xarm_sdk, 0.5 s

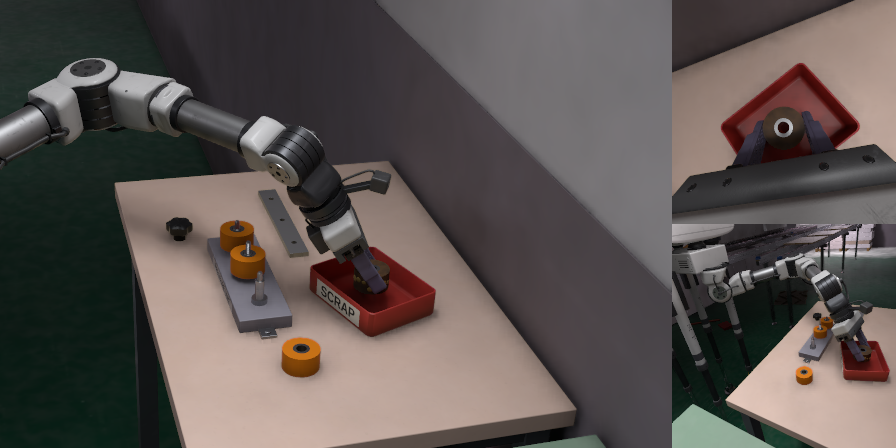R 883 -116 50, 53 -10 -84, -18 -98 1, 49. Camera 330 -1386 882, 32 82 -48, 94 -33 5
arm.set_servo_cartesian([883.2, -116.1, 49.7, 179.4, -32.8, -9.8])
arm.set_gripper_position(382)

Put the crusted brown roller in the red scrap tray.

arm.set_servo_cartesian([882.6, -115.9, 21.9, 179.4, -32.8, -9.8])
arm.set_gripper_position(307)
